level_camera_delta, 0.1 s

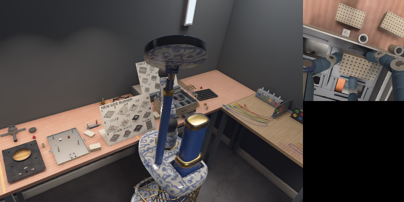R 193 1092 1607, -14 97 -17, -38 11 92, 50, tips 0 -32 146, 30 16 146, -30 15 146. Base. Camera 1202, 5 57 82, 100 -8 0

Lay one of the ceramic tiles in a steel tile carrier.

R500500500500500500503t500498500i502501500m499501500 B500500500
